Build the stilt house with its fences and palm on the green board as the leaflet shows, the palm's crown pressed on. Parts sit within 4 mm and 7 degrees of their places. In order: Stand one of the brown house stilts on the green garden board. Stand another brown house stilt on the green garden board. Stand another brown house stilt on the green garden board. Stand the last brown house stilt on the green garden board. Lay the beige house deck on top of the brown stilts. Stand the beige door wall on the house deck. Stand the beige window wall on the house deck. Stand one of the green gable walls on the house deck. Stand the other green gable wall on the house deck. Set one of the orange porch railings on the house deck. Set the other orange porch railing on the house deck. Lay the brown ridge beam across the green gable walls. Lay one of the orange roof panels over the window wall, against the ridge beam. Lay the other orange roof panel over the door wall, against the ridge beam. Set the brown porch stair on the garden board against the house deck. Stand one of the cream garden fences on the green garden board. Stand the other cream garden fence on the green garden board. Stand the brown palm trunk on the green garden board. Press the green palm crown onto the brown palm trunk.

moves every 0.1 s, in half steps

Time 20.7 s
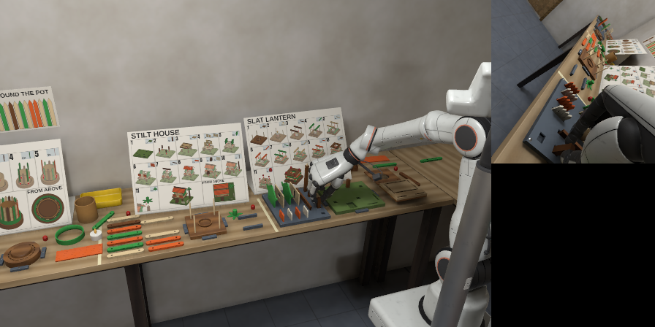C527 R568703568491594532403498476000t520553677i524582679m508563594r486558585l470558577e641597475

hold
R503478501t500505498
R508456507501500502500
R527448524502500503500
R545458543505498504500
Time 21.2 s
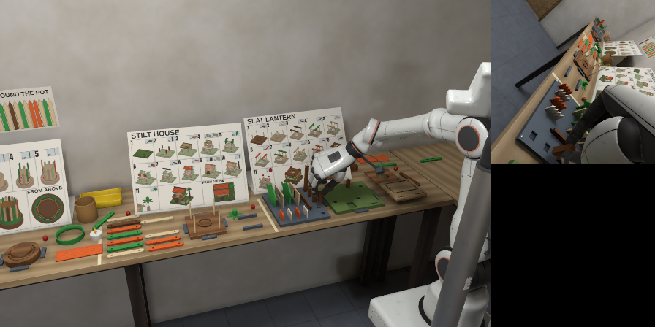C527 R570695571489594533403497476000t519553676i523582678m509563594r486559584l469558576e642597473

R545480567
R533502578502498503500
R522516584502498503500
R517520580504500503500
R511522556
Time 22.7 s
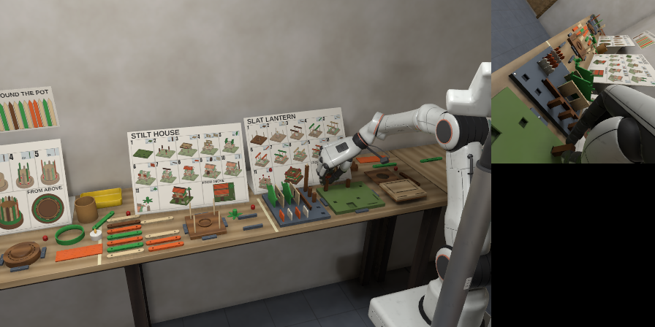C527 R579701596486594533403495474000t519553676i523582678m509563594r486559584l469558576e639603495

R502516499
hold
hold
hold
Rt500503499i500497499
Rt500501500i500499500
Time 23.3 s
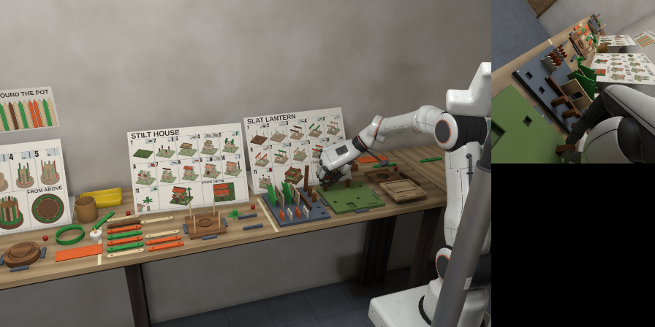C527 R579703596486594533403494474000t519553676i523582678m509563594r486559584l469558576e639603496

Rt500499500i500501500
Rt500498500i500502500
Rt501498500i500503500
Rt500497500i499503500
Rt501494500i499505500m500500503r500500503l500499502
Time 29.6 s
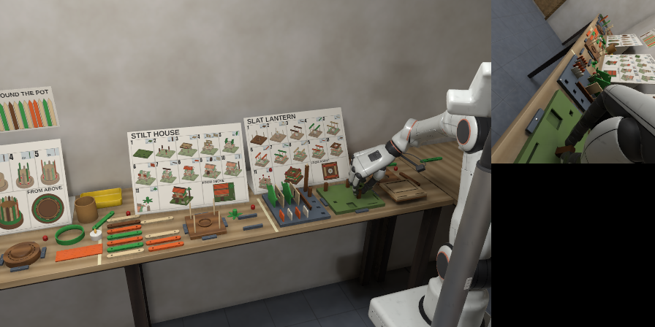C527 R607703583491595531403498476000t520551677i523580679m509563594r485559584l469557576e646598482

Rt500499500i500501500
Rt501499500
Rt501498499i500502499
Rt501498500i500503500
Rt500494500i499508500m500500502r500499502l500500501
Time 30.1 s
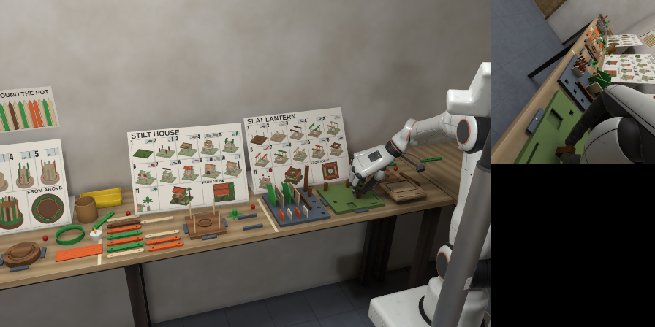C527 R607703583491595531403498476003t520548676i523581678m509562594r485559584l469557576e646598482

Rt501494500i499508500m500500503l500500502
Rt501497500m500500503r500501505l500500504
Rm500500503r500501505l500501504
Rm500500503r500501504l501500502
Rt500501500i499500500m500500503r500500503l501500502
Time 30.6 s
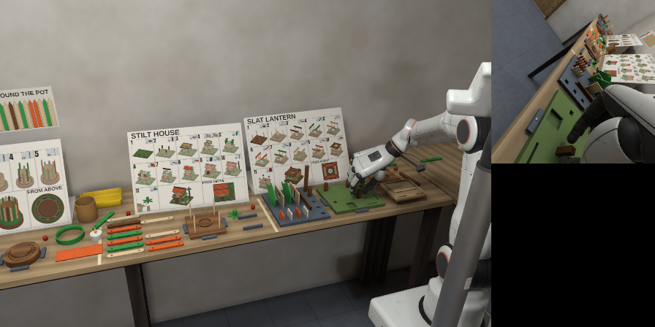C527 R607703583491595531403498476011t521544677i522589679m509562599r486560590l468558581e646598482

R502492499m500500503r500499502
R502470499m500500503r500499502l500499502
R495452498501500502500m500500503
R461458499505498502500m500500503r500499502l501499501
R426476503510496501500m500500503l501499501
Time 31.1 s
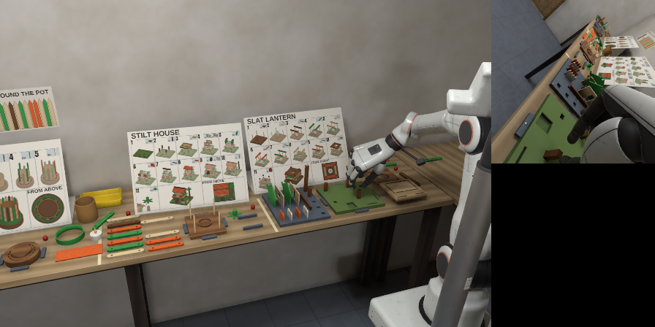C527 R604696583490594532403498476010t521544677i522589679m509562603r486558592l469556583e646598479

R404490506513496502500r500499501
R399498504515496503500r500499501l501499501
R396500503516496505500
R398500502516496505500
R399500504517496506500
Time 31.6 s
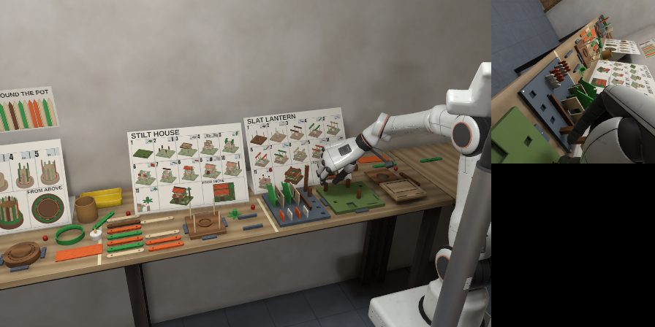C527 R576695586488589544404501472010t521544677i522589679m509562605r486557594l470555584e641598479

R405504503516496507500
R438520500510498506500
R477536499
R497526499
R502510499
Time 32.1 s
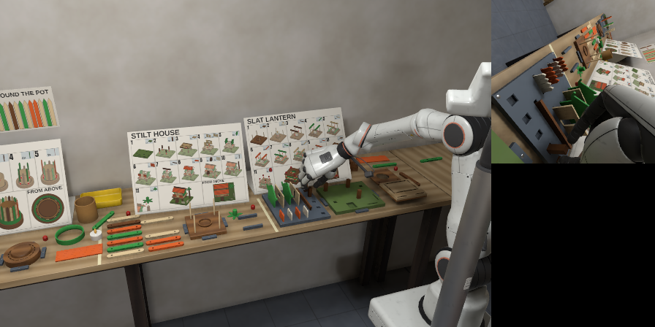C527 R562700587485586550404501471010t521544677i522589679m509562605r486557594l470555584e638599482

hold
hold
R502510499502498499500t500503500i500496500
R502520499t500505500i501493500
R502516499t500505500i501493500
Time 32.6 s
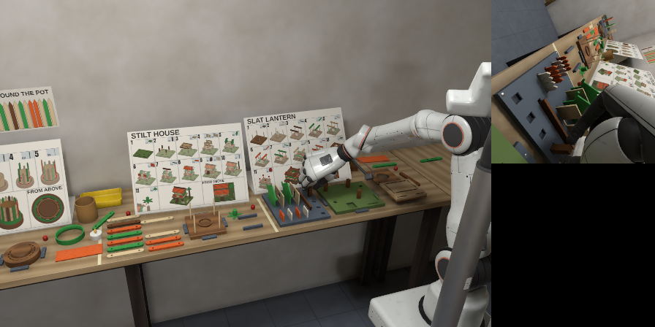C527 R562702587485585550405501470006t521547677i522586679m509562605r486557594l470555584e637599483

Rt500505500i501493500
Rt500505500i501493500
Rt500505500
Rt501503499i501495498m500500499r500500499
Rt501505498i501493497m500500496r500500496l500501497
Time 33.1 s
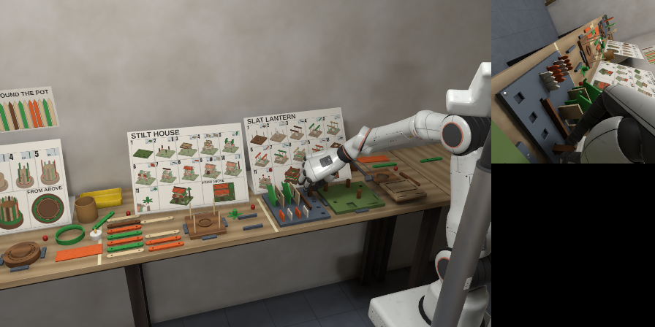C527 R562703587485585550405501470000t521550677i523580679m509562605r486557594l470555584e637599483

Ri501494497m500499495l501500496
Rm500500495r500500496l501501496
R502494499m500500495r500500496l501501496
R503474498
R510452494m500500496r500501496l500501497
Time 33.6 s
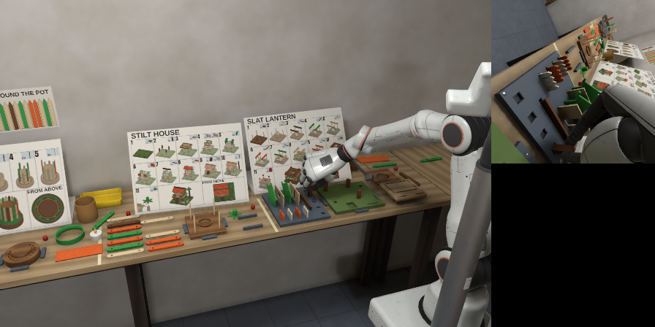C527 R562701587485585550405501470000t522550677i523580678m509562597r486557587l470557578e638599482

R538456478501500497500
R569474463501500493500
R587488458501500493500m500500499r500502498
R585500459501500493500
R561518470
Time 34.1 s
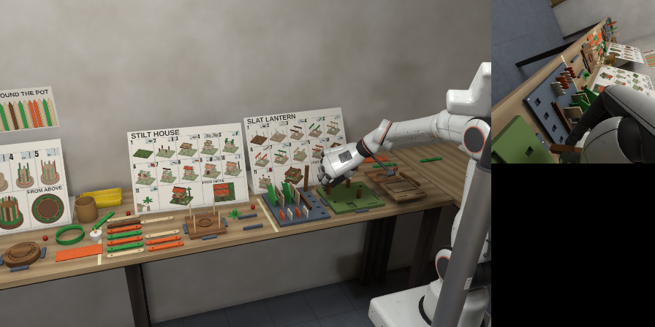C527 R579694578488585552405505470000t522550677i523580678m509562595r486559584l470557576e644596468

R532530484
R514526492498500497500
R507512496
hold
hold
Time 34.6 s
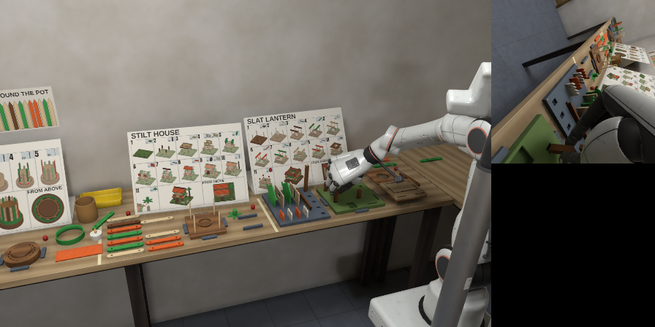C527 R584699576489585552405507469000t522550677i523580678m509562595r486559584l470557576e645596467

hold
R501502497503504501500
R501506497504506500500
R501516497503504501500
R500522500
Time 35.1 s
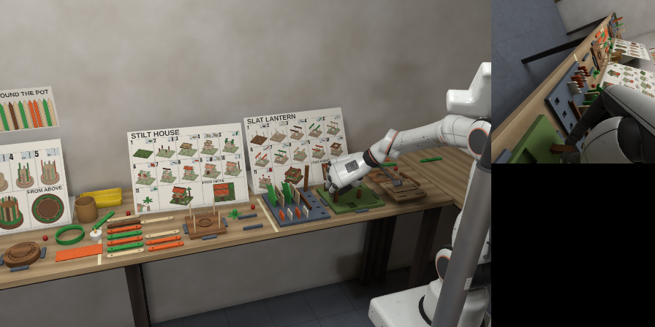C527 R584702575491584553404507473000t522550677i523580678m509562595r486559584l470557576e645596466

R500516500
R502504499
hold
hold
Rt500504499i500497499
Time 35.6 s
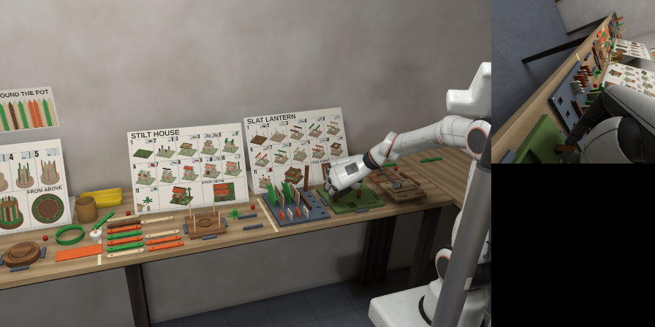C527 R584703575491584553404507473000t522550677i523579678m509562595r486559584l470557576e645596467

Rt500501500i500499500
Rt500499500i500501500
Rt500499500i500501500
Rt500498500i500502500
Rt500498500i500503500
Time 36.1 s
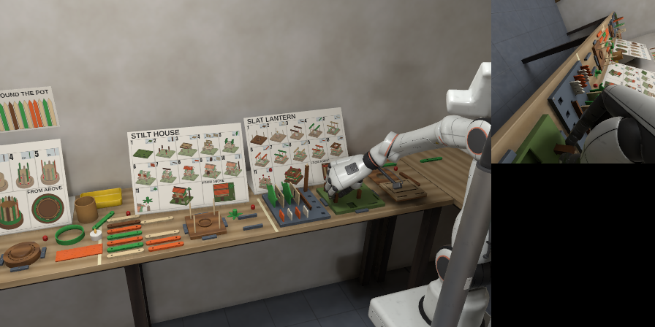C527 R584703575491584553404507473003t521548677i523581678m509562595r486559584l470557576e645596467

Rt500495500i499507500m500500502r500499502l500500501
Rt500490500i498512500m500498505r500499503l500499502
Rt500486500i498516500m500498506r499501505l500500504
Rt500484500i499517500m499498505r499501505l500500504
Rt500483500i500517500m499500503r500500503l500500504
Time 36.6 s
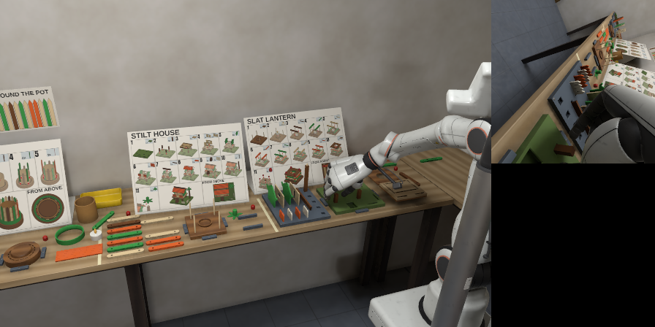C527 R584703575491584553404507472025t521533677i521599678m509560601r486559589l469557580e645596467

Rt500482500i500517500m500501503r500500503
Rt500482500i500517500r500499502l501500502
Rt500482500i500517500m500501503r500499502l501499502
Rt500483500i500517500
Rt500483499i500517499r500499502
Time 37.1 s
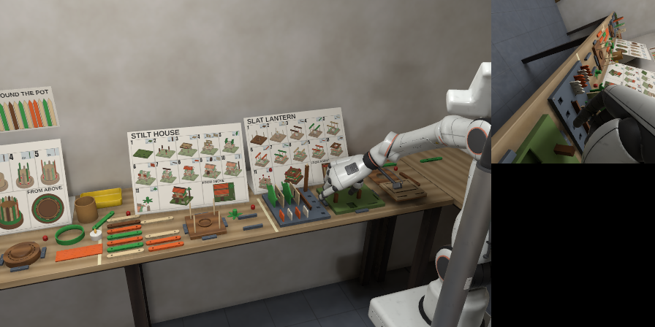C527 R584703575491584553404507472072t521502677i521630679m509562605r486558592l469556584e645596467

Rt500484499i500516499
Rt500488499i500512499
hold
hold
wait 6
R500494500
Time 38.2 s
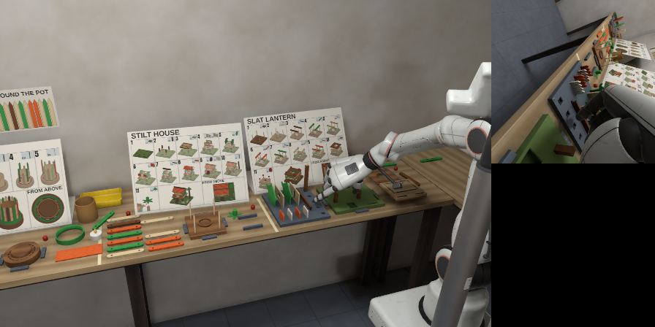C527 R584703575491584553404507472094t521488676i521645677m509562605r486557594l470555584e645596467

R505472502500504500500
R513450502497508499500
R527448508495518498500
R542458513491530500500
R549472514491536500500
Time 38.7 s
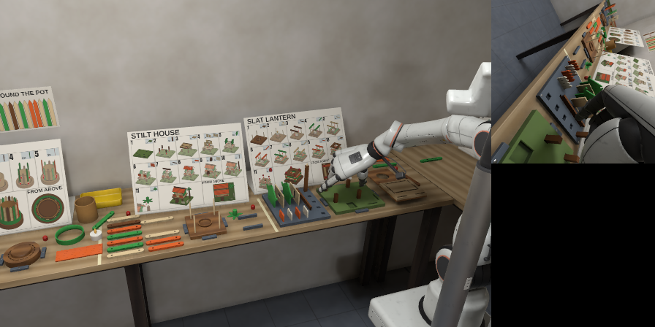C527 R590693577498586551401506486094t521488676i521645677m509562605r486557594l470555584e646596461

R552486514491536500500
R550494515491534500500
R550498515491534500500
R550498515491536500500
R550498515491536500500
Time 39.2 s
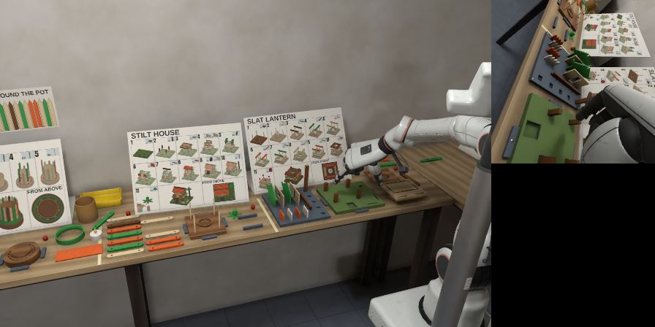C527 R604692581512591540402505519094t521488676i521645677m509562605r486557594l470555584e647596457

R550498515492534502500
R552498514493534504500
R552498514493536504500
R552498514493536504500
R550498515493534504500
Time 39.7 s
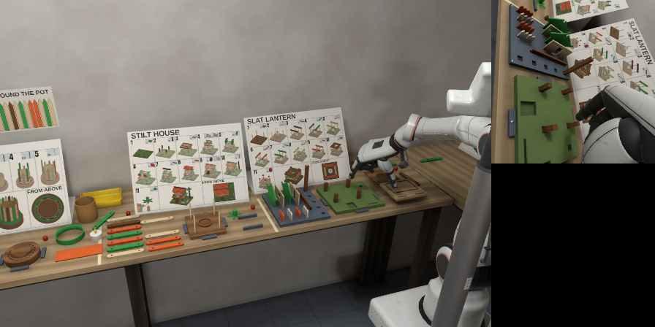C527 R619692584520594527414504550094t521488676i521645677m509562605r486557594l470555584e647596457

R553498516494534506500
R553498516494534506500
R553498516494536506500
R552498514494536506500
R554500513497534506500
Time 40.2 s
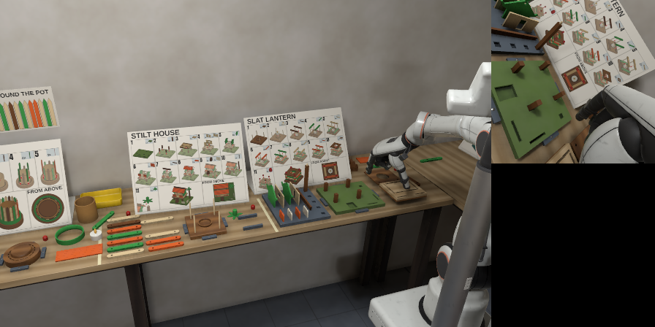C527 R633691588520597514435503576094t521488676i521645677m509562605r486557594l470555584e646596459

R554500513497534506500
R554502513497534506500
R553512516498534508500
R552522514498534508500
R540532510498526505500
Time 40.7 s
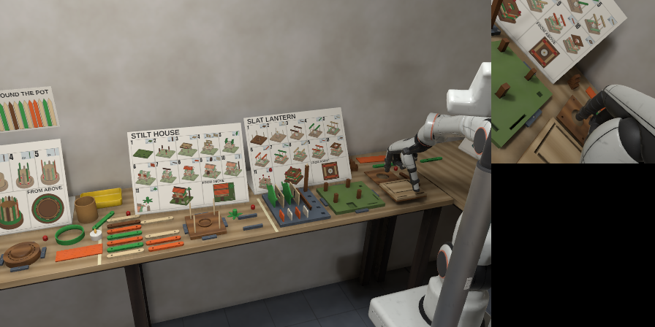C527 R647694592514599504463501593094t521488676i521645677m509562605r486557594l470555584e646596463

R525536504501516502500
R512524500
R502508499501502497500
hold
hold
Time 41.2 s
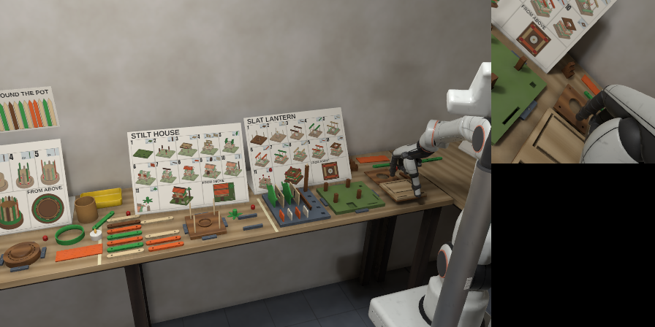C527 R650699592514599503471501596094t521488676i521645677m509562605r486557594l470555584e647596465

R500512500t500505501i500495501
R500524500t500507501i500492501
R499528498
R501522497t500504500i500496500
R501514497i500497500
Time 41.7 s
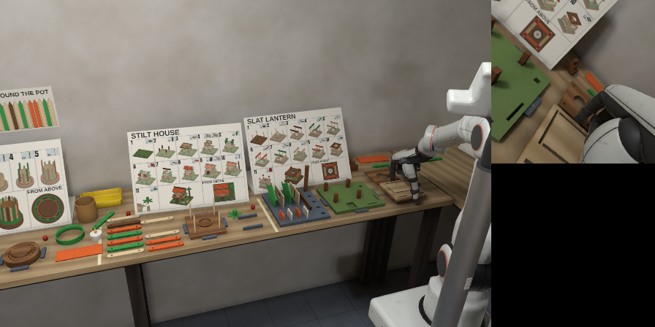C527 R650705592514599503471501596083t521495677i521636678m509562605r486557594l470555584e647596467

Rt500503500i500496500
Rt500503500i500497500
Ri500502500
Rt500499500
Rt500504501i500494501m500500499r500500499l501500499
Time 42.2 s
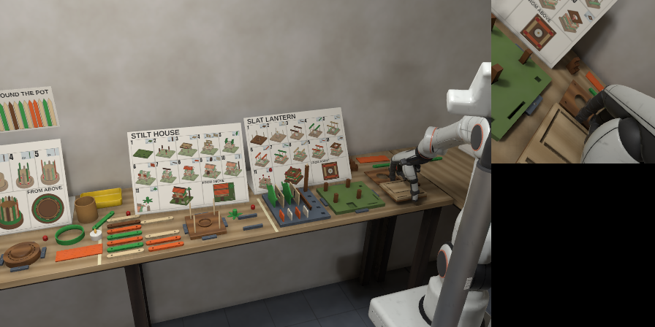C527 R650705592514599504471501596080t521498677i521636678m509562605r486557594l470555584e647596467

Rt500511501i500485501m500500495r500500496l501501496
Rt501517501i501481501
R499496498m500500495r500500496l501501496
R495476498t500517501i501484501m500500496r500500496l501501497
R484456500m500500496r500500496l501501497
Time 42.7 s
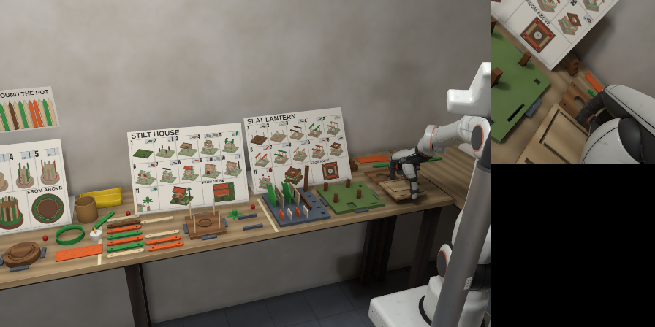C527 R649702592514599504471501596075t522500677i521630679m509562598r486557588l470557579e647596466

R456450500m500500496r500501496l500501497
R425458497m500500496r500501496l500501497
R407472495m500500496r500501496l500501497
R403482495m500500496r500501496l500501497
R401490496m500501496l500501497
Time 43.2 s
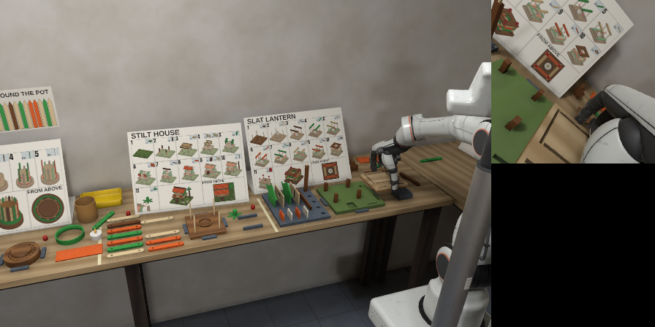C527 R628694592515599504471501596075t521500677i521630679m509562592r486559581l469559574e646596462

R402496498r499502498
R401500496m500502498r499502498
R403502495
R406502496
R410504496
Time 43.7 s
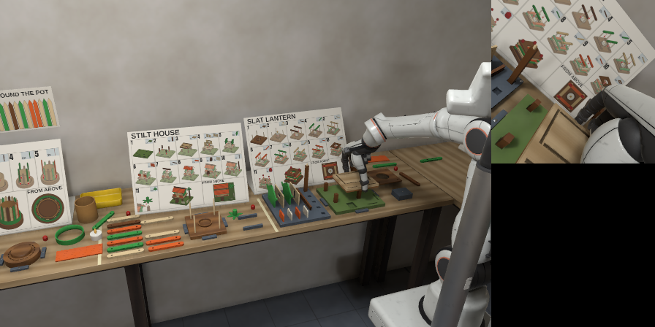C527 R601694591515599504471501596076t521500677i521630679m509564589r486560580l469559572e644596467

R434510496
R460516498
R481510499
R493504499
R499500498
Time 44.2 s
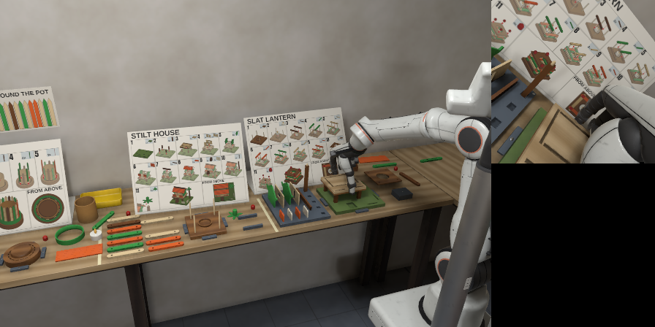C527 R592697591515599504471501596076t521500677i521630679m509564589r486560580l469559572e641597472

hold
hold
hold
R502500499
R502502499
R502510499
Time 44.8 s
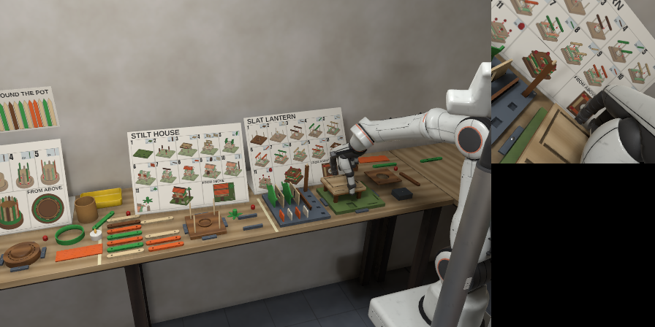C527 R593698591514599504471501596076t521500677i521630679m509564589r486560580l469559572e641597472

R502514499
R502510499
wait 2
Rt501516501i500485501
Rt500508501i500493501
Rt500499500i501500500
Ri500501500
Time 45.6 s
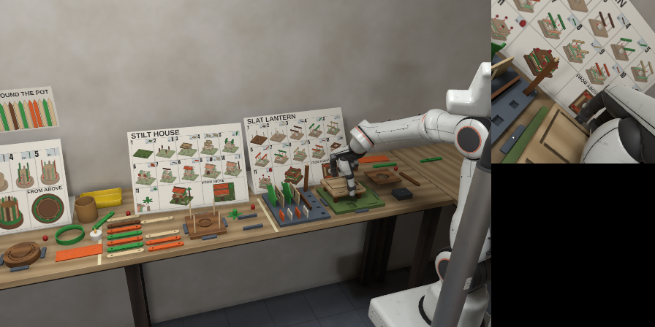C527 R593700591514599504471501596079t521498677i522632679m509564589r486560580l469559572e641597472

Rt500498500i500501500
Rt500498500i500502500
Rt500497500i500502500
Rt500499500
Rt500499500i500503500m500498507r500497504l500499502
Rt500499500i500504500m500497510r500497509l501497508
Rt500498500m500498511r501497509l500498505
Rm500500509r501499504l500498508
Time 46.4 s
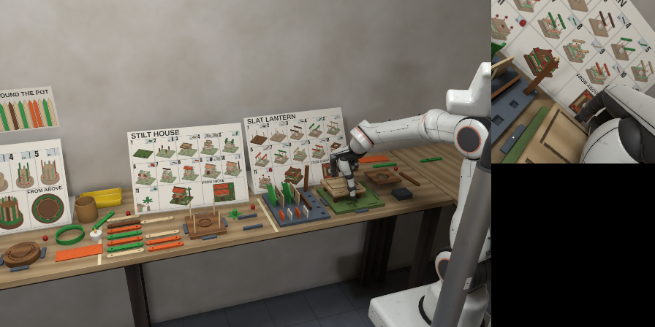C527 R593700591514599504471501596085t521494677i521639678m509561600r486557588l469557578e641597472

Ri500501500r500500503l501499506
R500482500m500501504r499500503l501498504
R497458499l501500502
R486436496m500500501r500500503
R468422493
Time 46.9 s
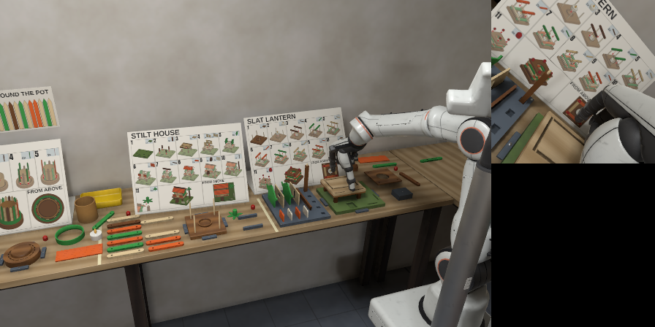C527 R590690590514599504471500596086t521493677i521640678m509562605r486557592l470556584e642596470

R453420490
R443424489
R431438488501500497500
R416458485502500495500
R408484483501500493500r500500501
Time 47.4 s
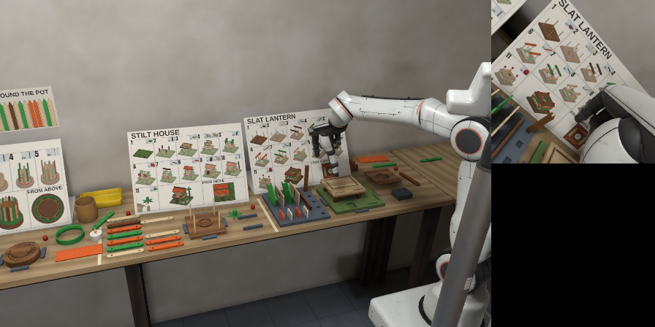C527 R571674587517598505471500596086t521493677i521640678m509562605r486557593l470556584e638597472

R408506483501500493500
R413530485502498492500
R423554486503498494500
R439570489503500496500
R450578489501500497500
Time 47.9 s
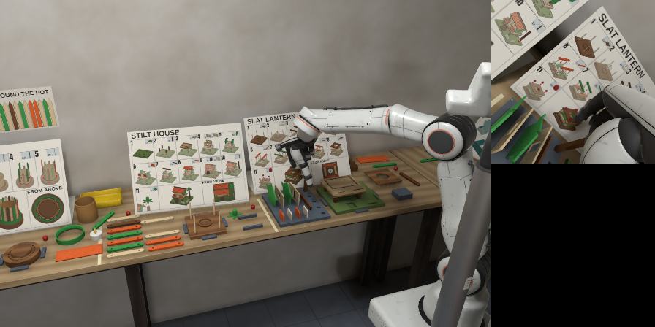C527 R550686584524597507471501596086t521493677i521640678m509562605r486557594l470556584e625601481

R463572491501500497500
R481556495
R495534498
R501514497501498502500
hold
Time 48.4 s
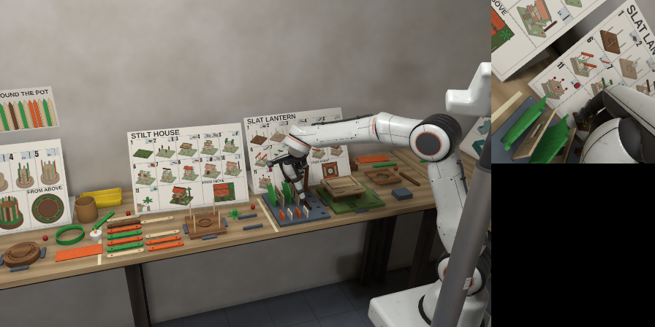C527 R546698583526596507471501596086t521493677i521640678m509562605r486557594l470556584e619603484

R502496499
R503498501500500500500t500499500i500501500
R503504501t500503500i500496500
R502514499i500496500
R502516499
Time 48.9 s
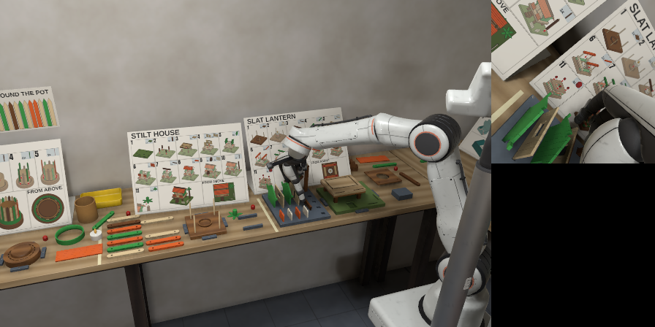C527 R546700583526596507470501596082t521496677i521636679m509562605r486557594l470556584e619603485

Rt500503499i500497499
hold
Rt500504500i500496500
Rt500506500i500494500
Rt500506500i500494500
